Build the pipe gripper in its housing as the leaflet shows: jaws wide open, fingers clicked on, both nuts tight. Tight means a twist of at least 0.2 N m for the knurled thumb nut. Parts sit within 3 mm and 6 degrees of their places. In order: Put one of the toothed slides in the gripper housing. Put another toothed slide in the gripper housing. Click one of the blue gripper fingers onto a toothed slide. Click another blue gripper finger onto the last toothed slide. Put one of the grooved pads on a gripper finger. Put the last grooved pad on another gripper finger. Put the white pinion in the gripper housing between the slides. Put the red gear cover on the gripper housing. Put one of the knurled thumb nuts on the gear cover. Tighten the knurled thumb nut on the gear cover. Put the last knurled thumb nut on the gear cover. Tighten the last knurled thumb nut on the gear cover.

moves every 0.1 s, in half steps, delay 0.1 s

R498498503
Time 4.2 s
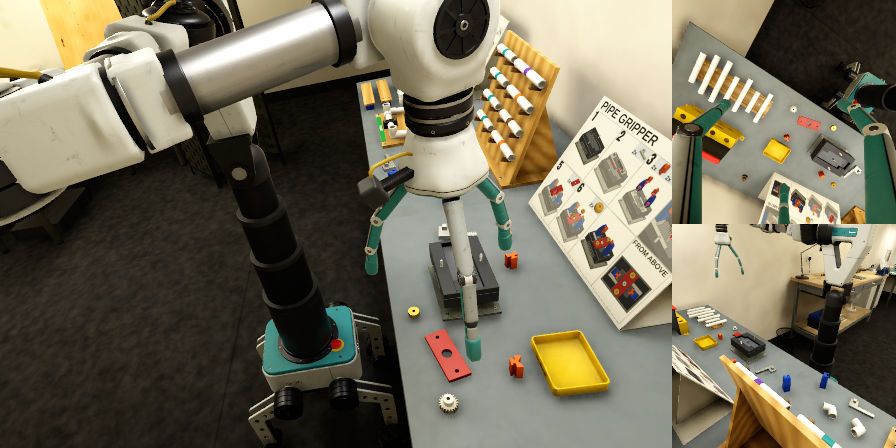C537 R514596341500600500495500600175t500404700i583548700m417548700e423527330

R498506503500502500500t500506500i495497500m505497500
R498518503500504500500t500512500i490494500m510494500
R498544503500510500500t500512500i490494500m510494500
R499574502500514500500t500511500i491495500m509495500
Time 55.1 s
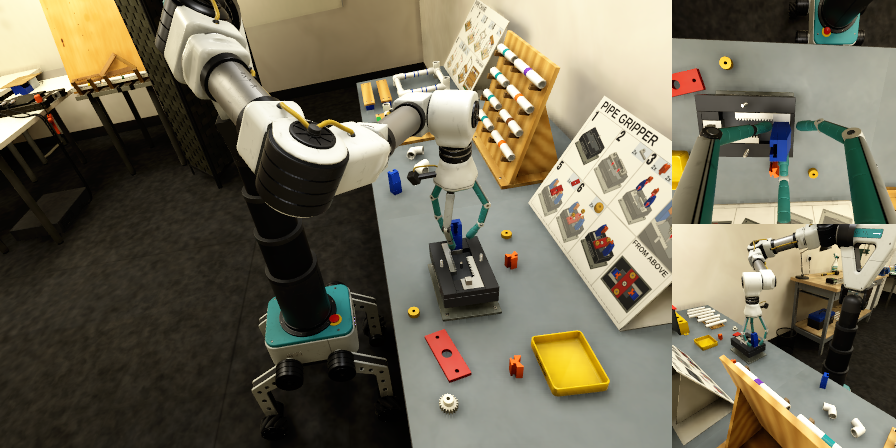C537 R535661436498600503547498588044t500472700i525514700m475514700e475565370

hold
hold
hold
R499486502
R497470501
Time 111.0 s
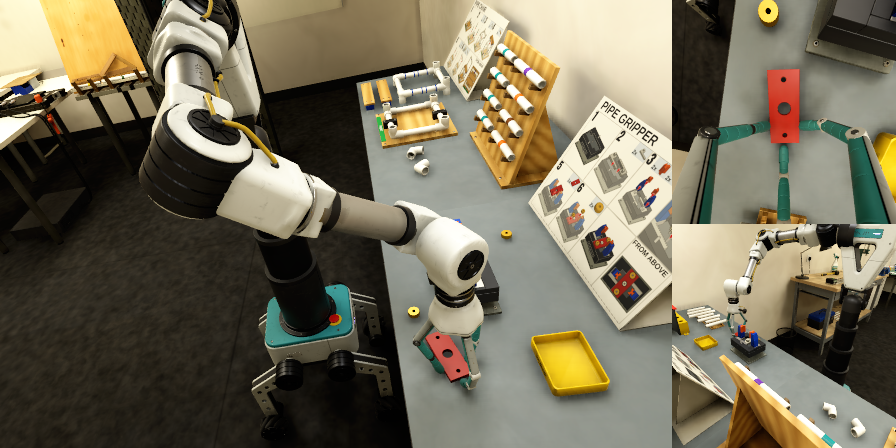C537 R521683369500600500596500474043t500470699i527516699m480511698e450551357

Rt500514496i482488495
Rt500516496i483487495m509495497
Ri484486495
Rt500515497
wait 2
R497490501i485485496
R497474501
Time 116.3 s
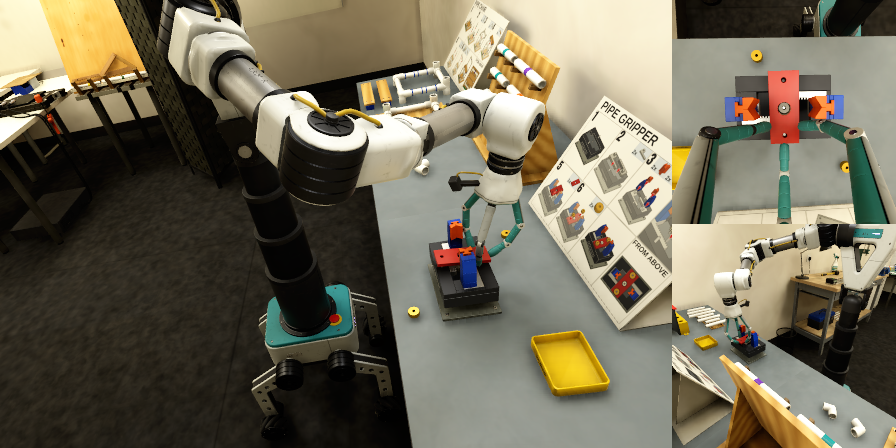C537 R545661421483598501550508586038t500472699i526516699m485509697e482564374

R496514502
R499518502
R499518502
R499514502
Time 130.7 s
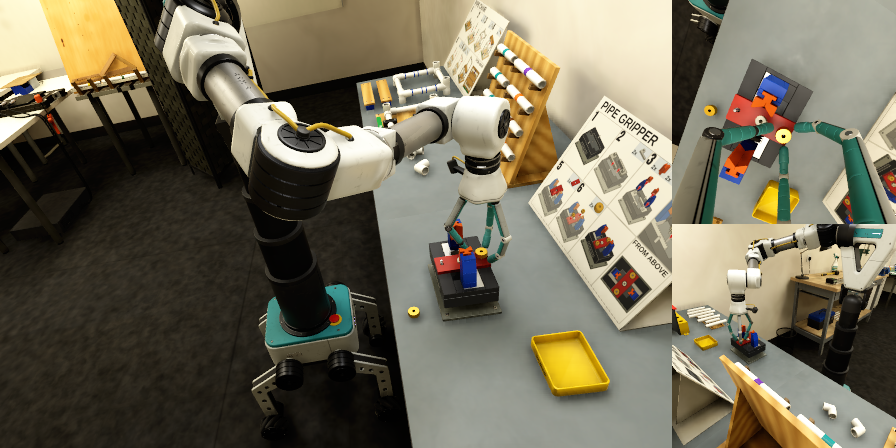C537 R546660421500600500600500500036t500476699i521512699m479512699e473565369

hold
Rt500501500
Rt500503500
Rt500504499
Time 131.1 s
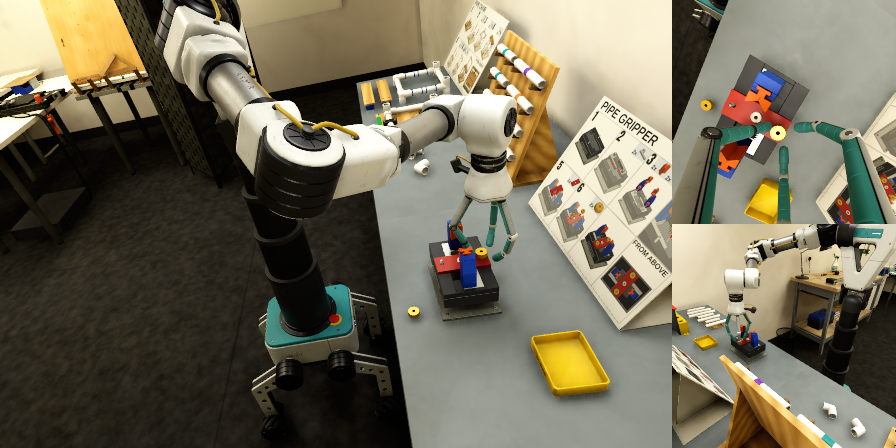C537 R547660421500600500600500501038t500472700i521512699m479512699e474565370

Rt500505499
R502498504t500506499
R508498514
R515498525t500507499
R521496531t500508499
R526496527t500509498
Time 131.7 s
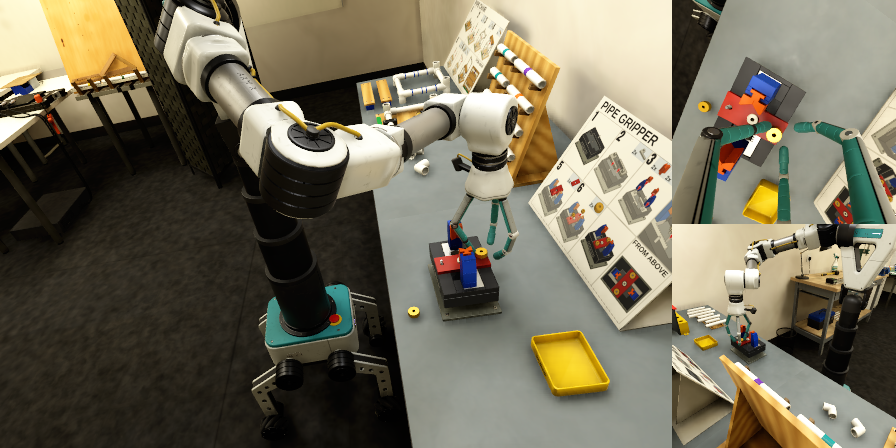C537 R549660424500600500600500501039t500472700i521512699m479512699e477566372

R528496512t500509498
R525498494t500507498
R518500481t500498500
R514498469t500495501
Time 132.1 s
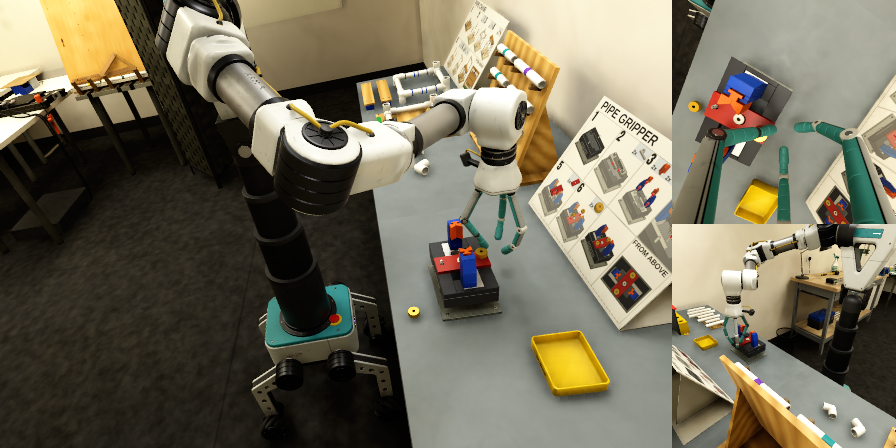C537 R554660424500600501600500501033t500480698i521512699m479512699e479567374

R504498465
R492498458t500494501
R480500467t500495501
R475500476t500494501
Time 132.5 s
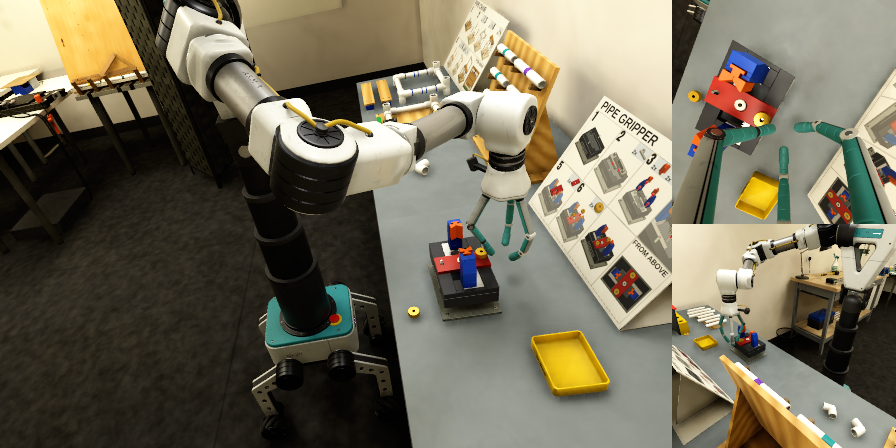C537 R554660418500600500600500500034t500479698i521512699m479512699e477566372

R470500491t500493502
R472500509
R476496525t500501500
R481498535
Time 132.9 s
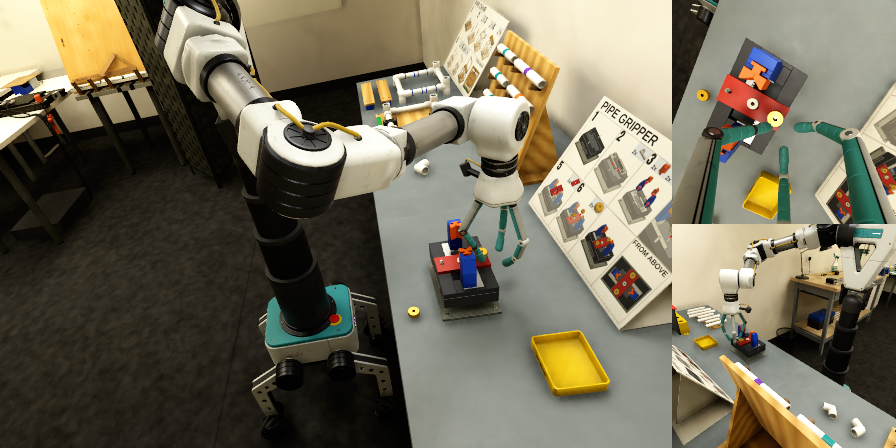C537 R550660417500600500600500501038t500473700i521512699m479512699e474565370

R490496543t500502499
R503496549e520506514
R517496543t500506499
R524496533t500508499
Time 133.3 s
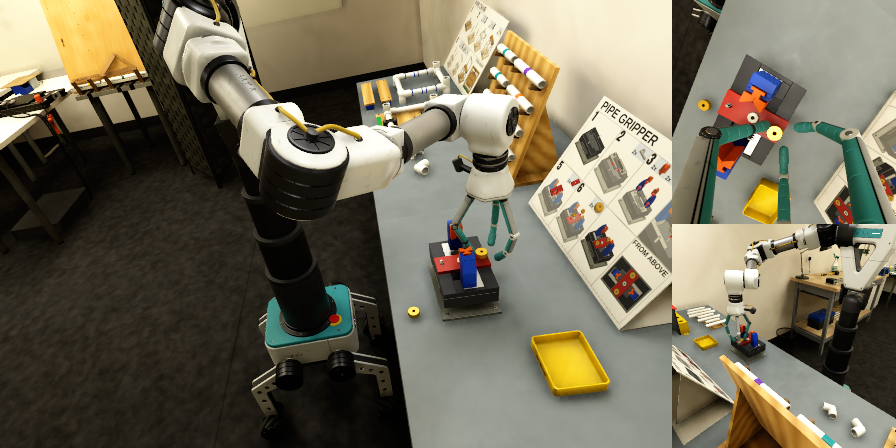C537 R550660424500600500600500501039t500471700i521512699m479512699e477566372

R527496514t500509498
R525498494t500507499
R520498479t500501500
R516498470t500497501
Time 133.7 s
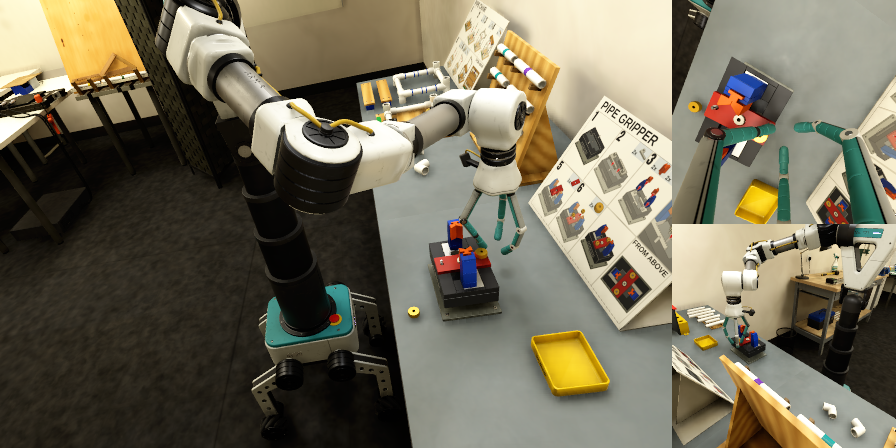C537 R554660424500600501600500501034t500479699i521512699m479512699e480567374

R506498462
R493498456t500495501
R479498462t500494501
R471498474
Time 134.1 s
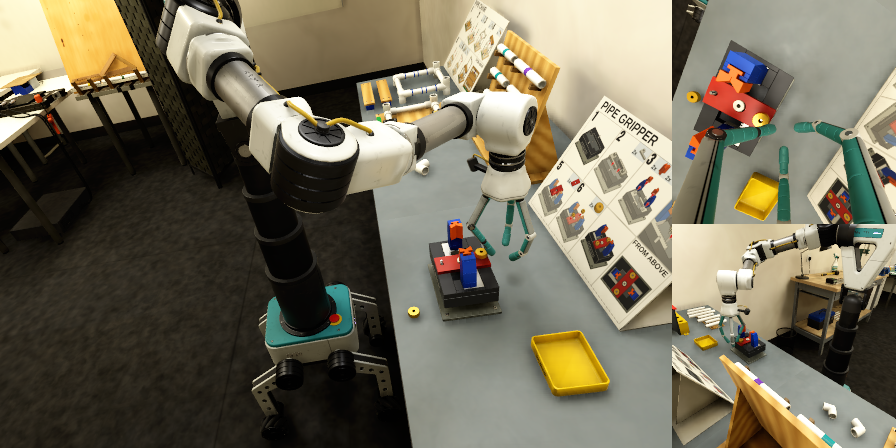C537 R554660417500600500600500500034t500479699i521512699m479512699e477566372

R468500490t500492501
R472498509t500495501
R476496525t500501500
R481498535
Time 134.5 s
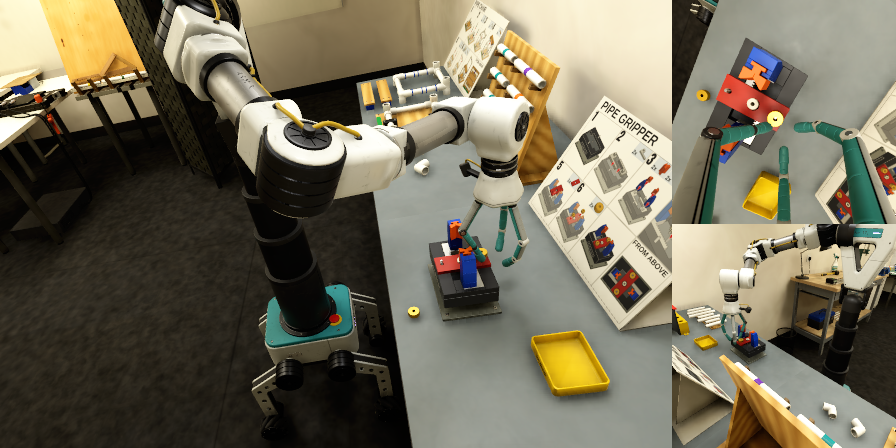C537 R549660417500600500600500501038t500473700i521512699m479512699e474565370

R490498543t500502500
R505496547
R517496543t500506499
R524496533t500508498
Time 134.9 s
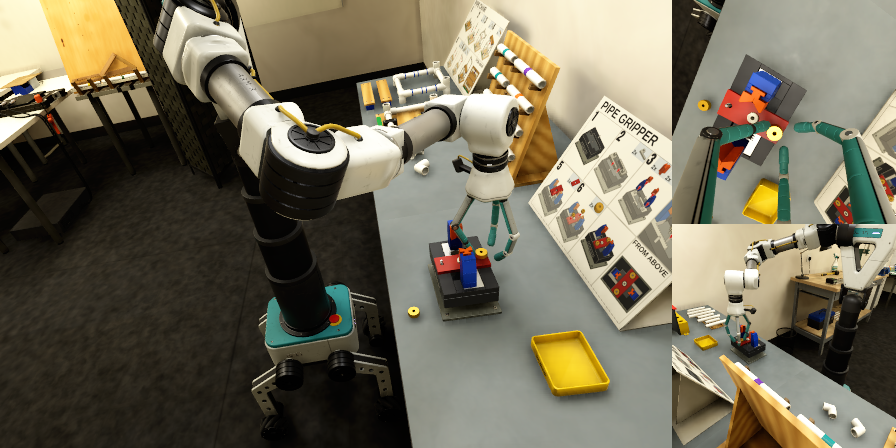C537 R549660424500600500600500501040t500470701i521512699m479512699e477567372

R527496514t500509498
R525498494
R521498477t500499500
R516498470
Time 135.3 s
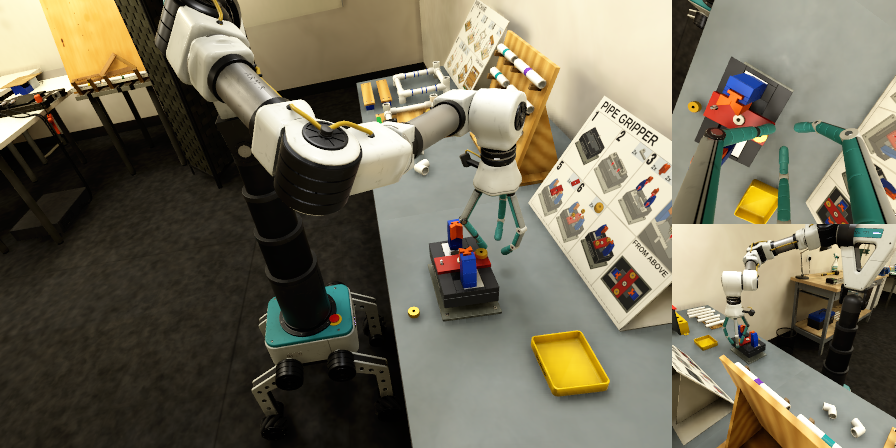C537 R554660425500600501600500501035t500478699i521512699m479512699e479568374

R505498461t500498500
R492498458498498499500t500496501
R480500463
R474500473t500494502
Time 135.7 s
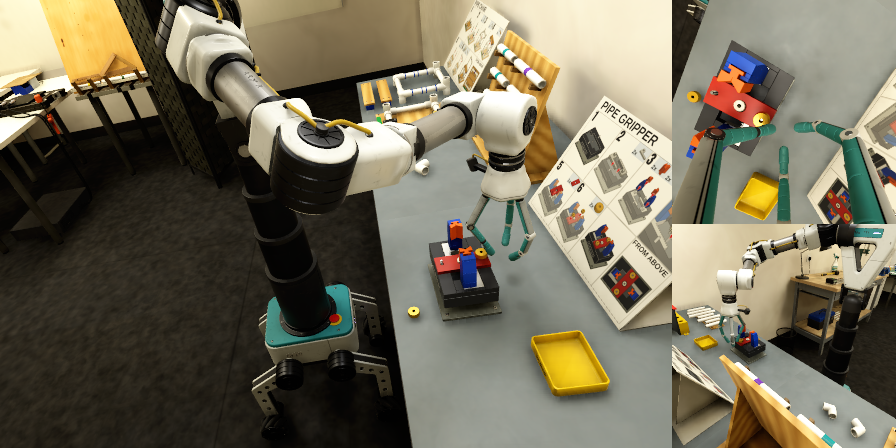C537 R554660417500600500600500501034t500479698i521512699m479512699e477566372

R470500491
R472498509
R476496525t500501499
R479498534e503496499
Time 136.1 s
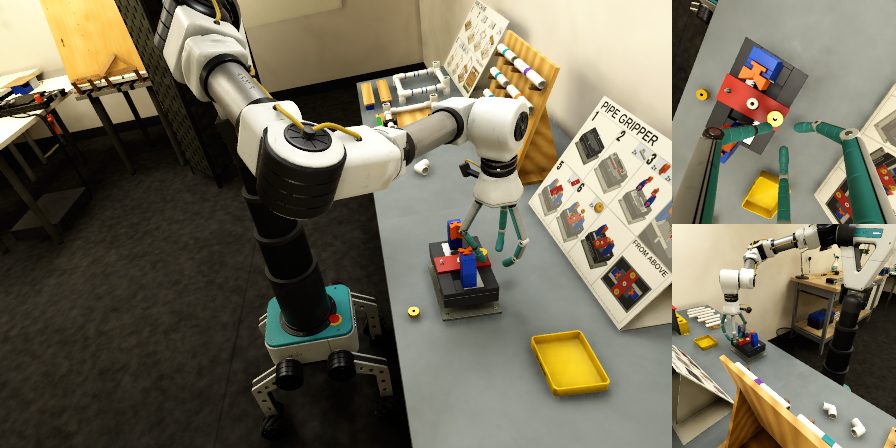C537 R550660417500600499600500501037t500475700i521512699m479512699e474565370

R490498543t500501500e512502507
R503496549
R517496543
R524496533t500508498
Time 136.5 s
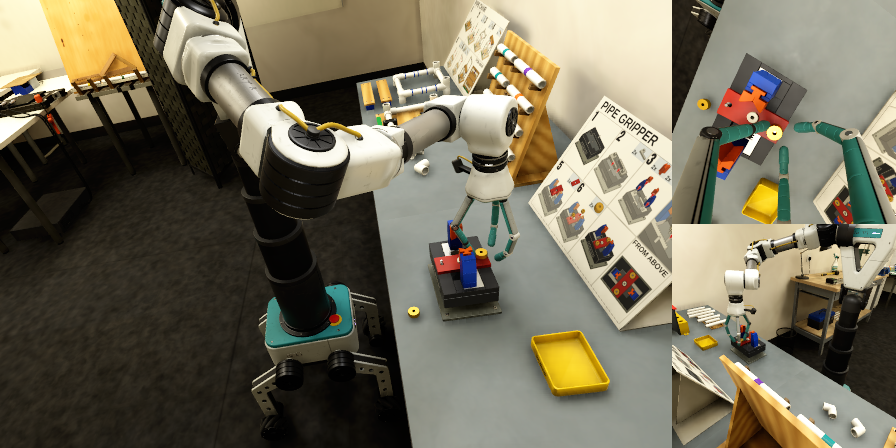C537 R549661424500600500600500502040t500470701i521512699m479512699e477566372

R528496512t500509498
R525496494t500507498
R520498479t500501500
R515498472t500498501
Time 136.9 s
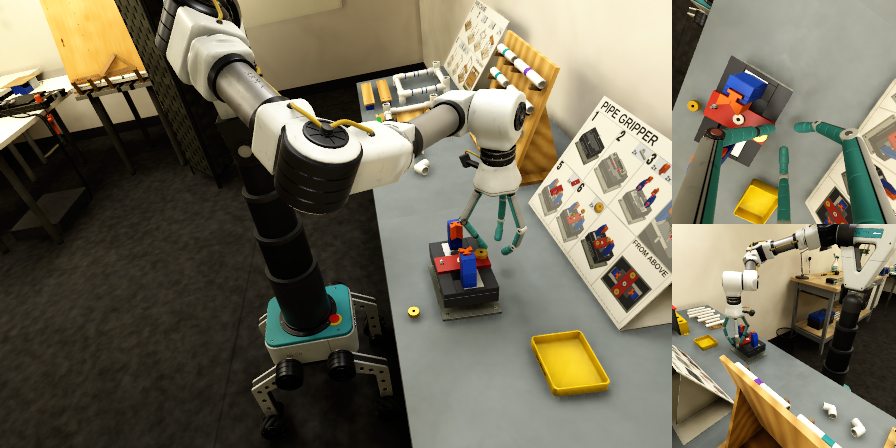C537 R554660425500600500600500501034t500478699i521512699m479512699e480567374

R505498461t500497501
R493498456
R480498463t500494501
R474500473
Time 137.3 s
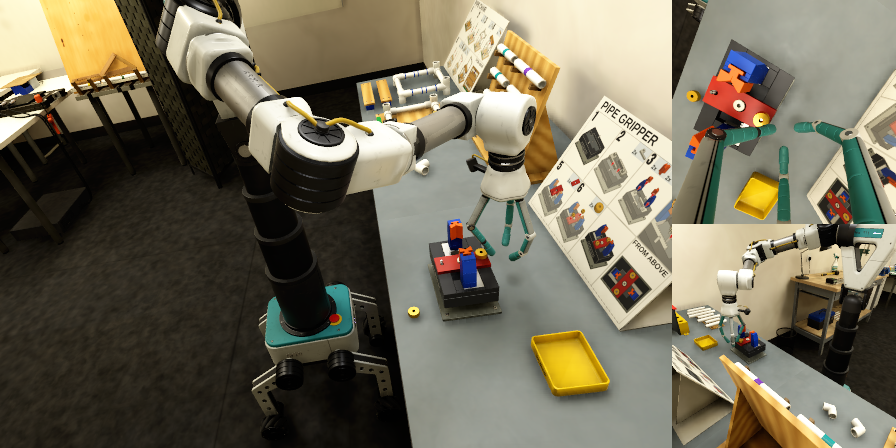C537 R554660418500600500600500501034t500479699i521512699m479512699e477566372

R470500491t500493501
R472498509t500497501
R476496525t500501500
R481496535t500502500
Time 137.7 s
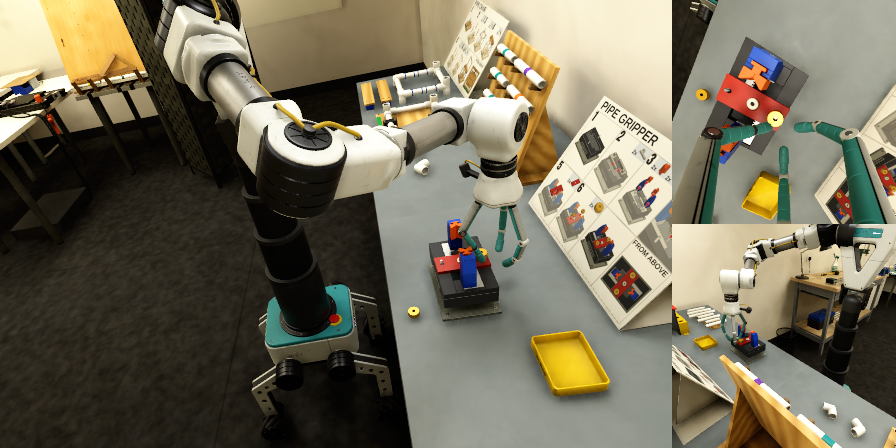C537 R549661417500600499600500501038t500473700i521512699m479512699e475565370

R490498543
R503498549t500503499
R517496543t500506499
R525496532t500508498
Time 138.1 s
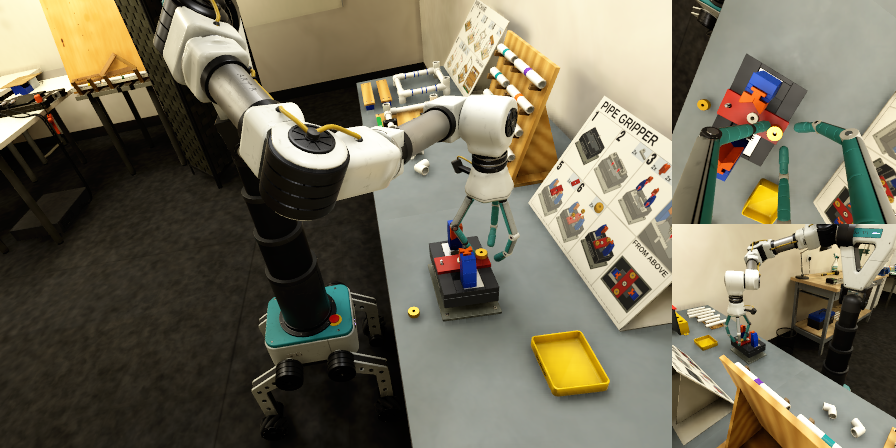C537 R550661424500600500600500502039t500472700i521512699m479512699e477567372

R528494512t500509498
R525496494
R520498479t500501500
R516498470t500497501
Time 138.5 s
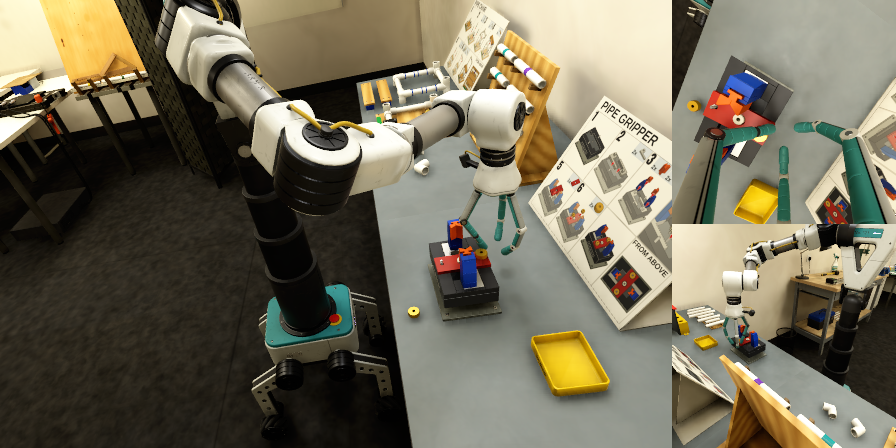C537 R554660424500600500600500501034t500480698i521512699m479512699e479568374

R504498465t500496501
R494500459t500495501
R481500465t500495501
R474500473t500494502
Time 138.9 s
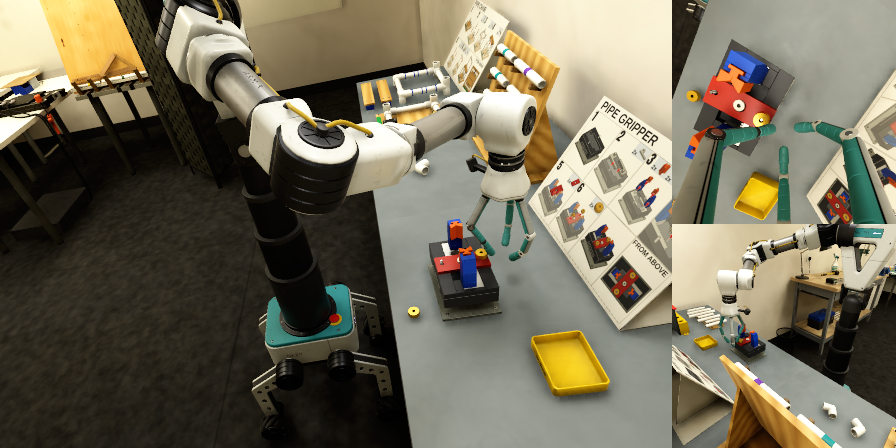C537 R554660417500600500600500501034t500479698i521512699m479512699e477566372

R470500491t500493502
R470498508t500496501
R464496525t500501499
R460496532
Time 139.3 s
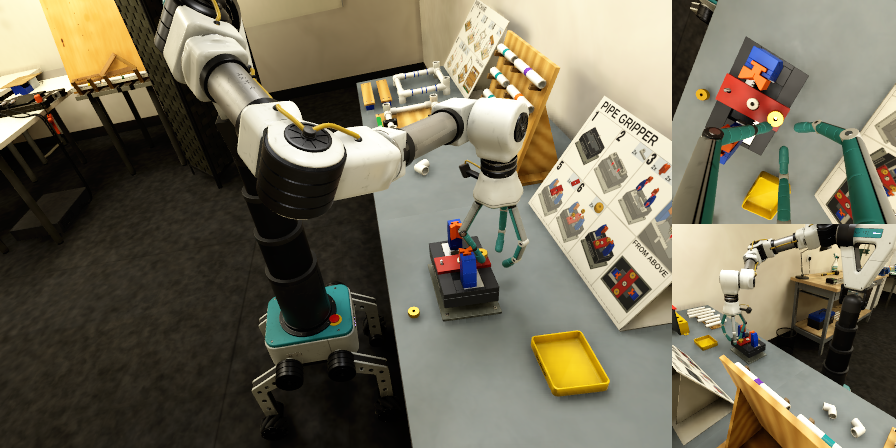C537 R550661417500600500600500501037t500474700i521512699m479512699e474565370

R467498532t500501500
Rt500502500
R493498508t500501500
hold
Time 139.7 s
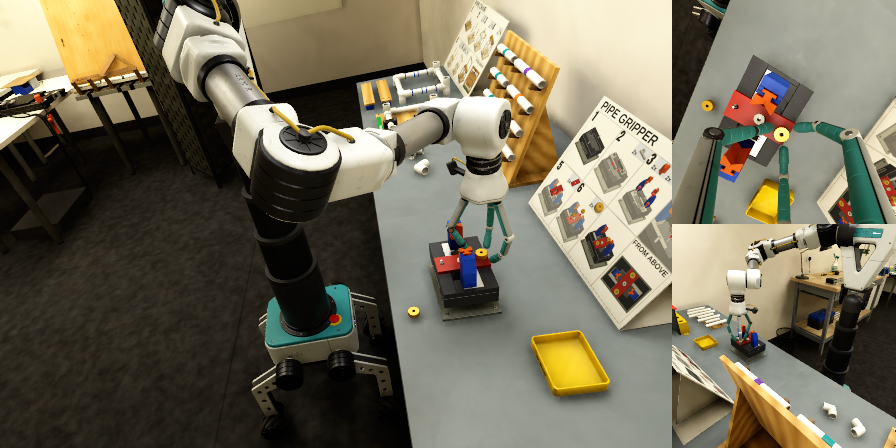C537 R546661421500600500600500501036t500476699i521512699m479512699e473566369

hold
hold
R502496478e495486492
R507496457
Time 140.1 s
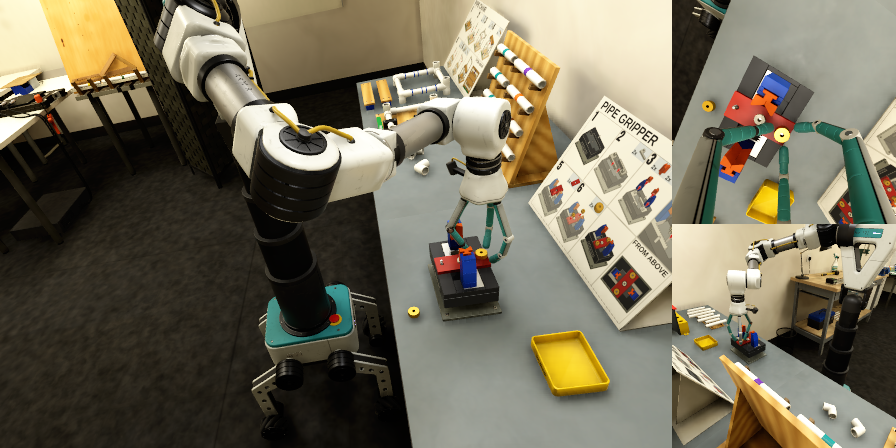C537 R546661419500600500600500501036t500476699i521512699m479512699e473565369

R522496467
R533498496
R529498541
R514498567
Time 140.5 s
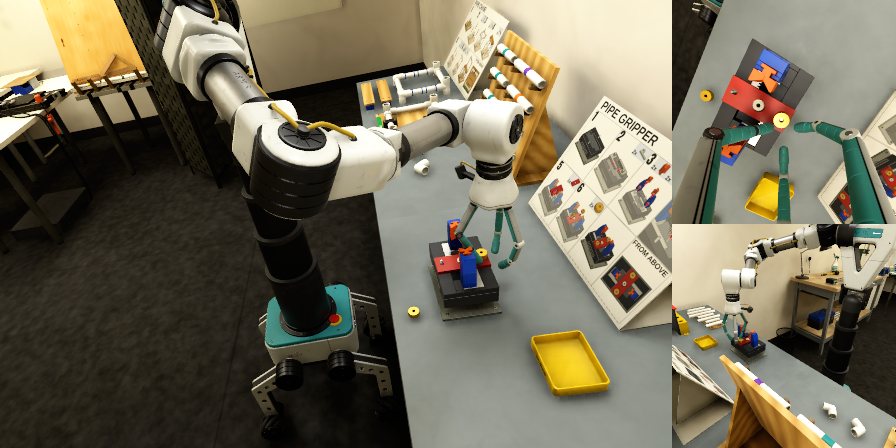C537 R550661417500600499600500501038t500473700i521512699m479512699e475565370

R487496572
R470494566t500508499
R465494516t500512498
R463498468t500504499
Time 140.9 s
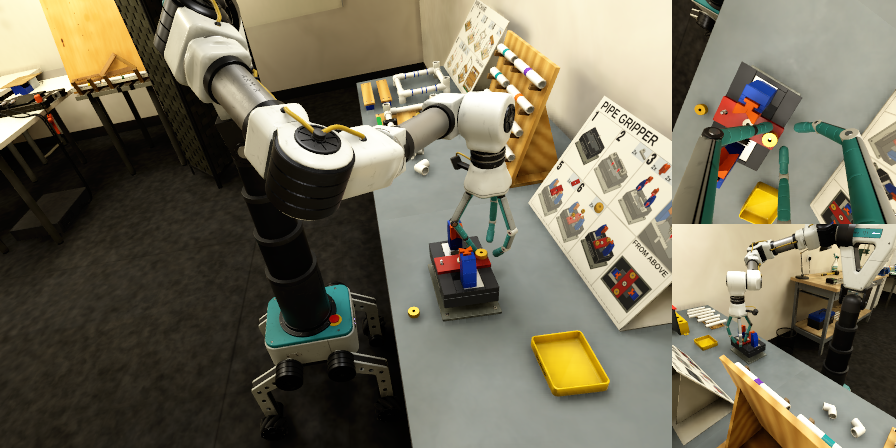C537 R547661426500600500600500502036t500476699i521512699m479512699e476567372

R482498436t500499500
R506498431
R531498460
R540498496
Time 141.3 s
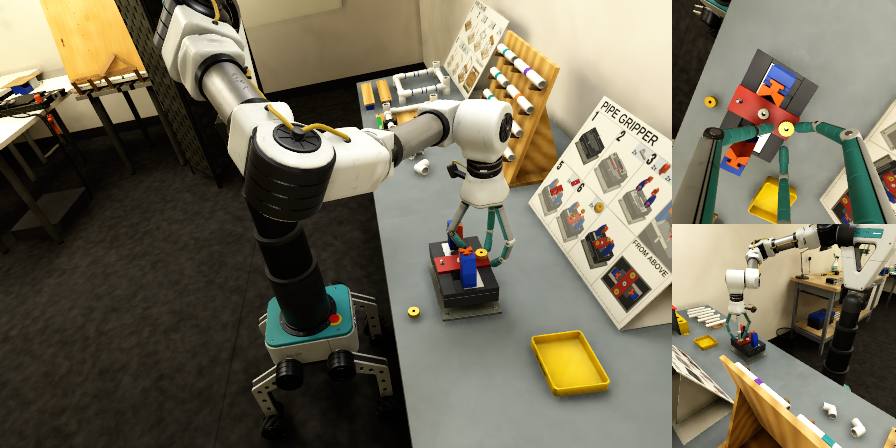C537 R548661416500600500600500501036t500476699i521512699m479512699e472564368

R531498542e537514524
R513496568
R486496571
R468496569t500505499
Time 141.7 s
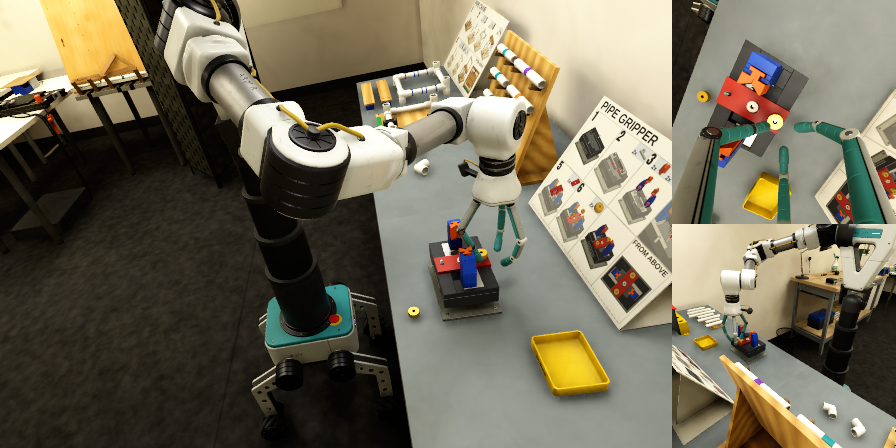C537 R549661423500600500600500502041t500469701i521512699m479512699e477566371

R465496519t500512498
R465498470t500504499
R482498436t500500501
R506498431t500498500
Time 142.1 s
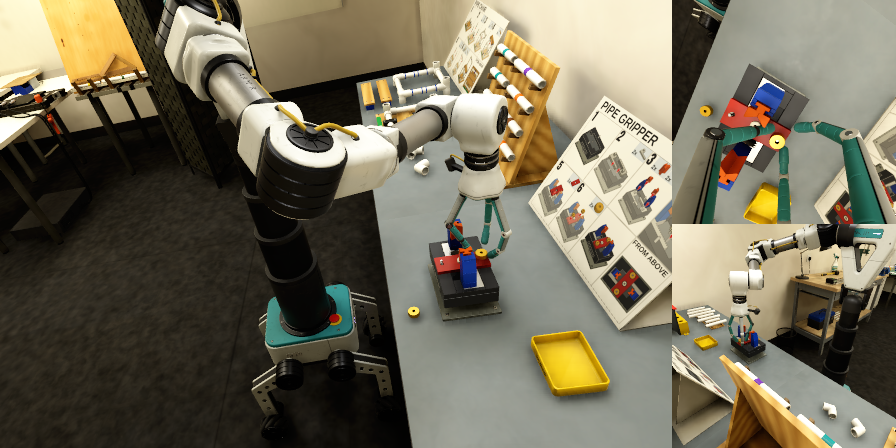C537 R545661419500600500600500501036t500476700i521512699m479512699e473565369

R529498459
R540498496
R531498542
R513496568
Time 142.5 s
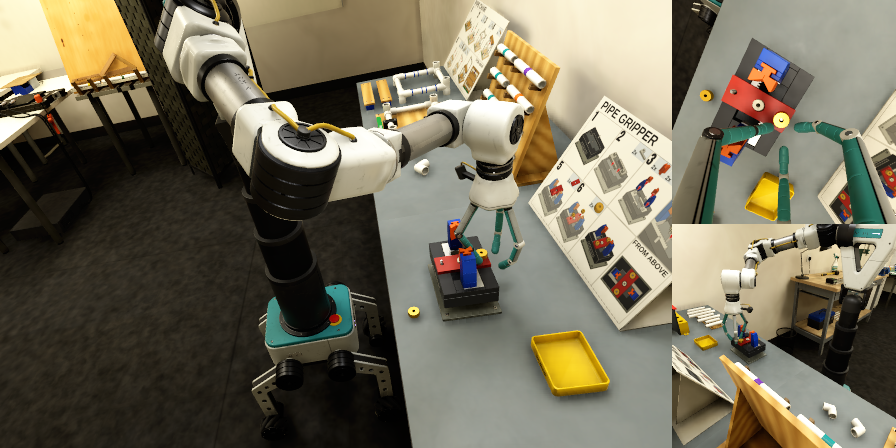C537 R550661417500600499600500501038t500473699i521512699m479512699e475565370

R487496572t500501500
R468496569t500506500
R465496516t500512499
R463498468t500504499e464474471
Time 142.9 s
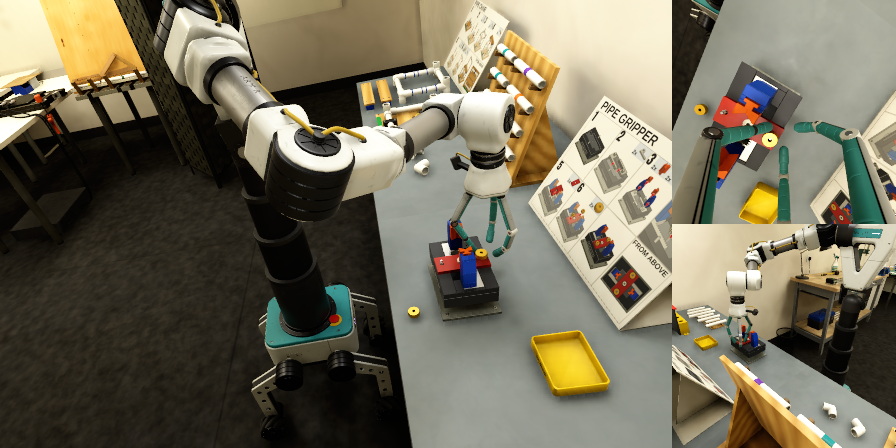C537 R546661425500600499600500502035t500477700i521512699m479512699e476567372

R482498436t500499500
R506498431t500498500
R532498458
R540496496
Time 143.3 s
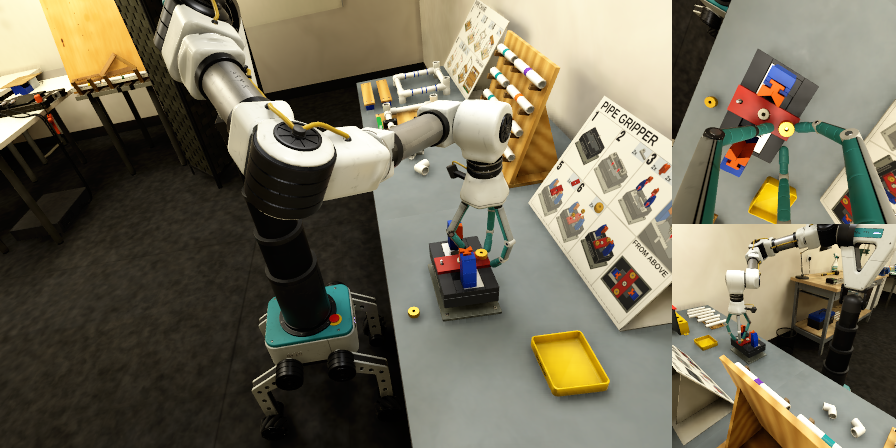C537 R548661415500600500600500501036t500476699i521512699m478512699e472564368

R531496542
R513496568
R487496572
R468496569t500505499
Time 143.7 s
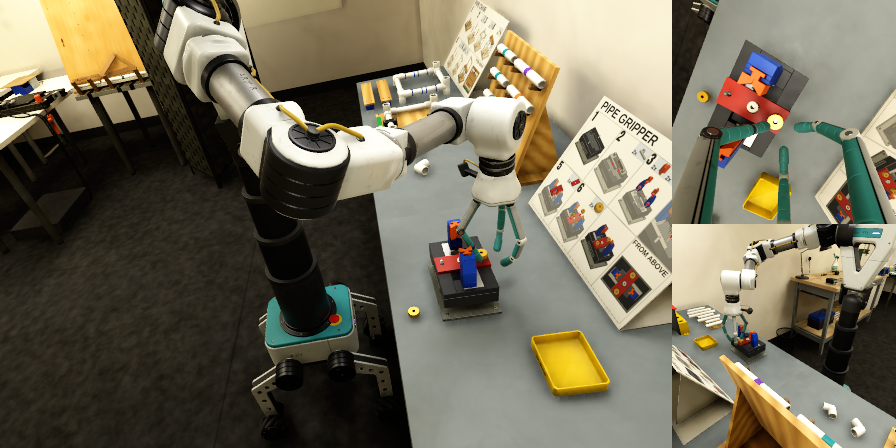C537 R549661422499600500600501502043t500466701i521512699m478512699e477567372

R465496519t500511498
R465498470
R482498436t500501500
R506498431t500499500
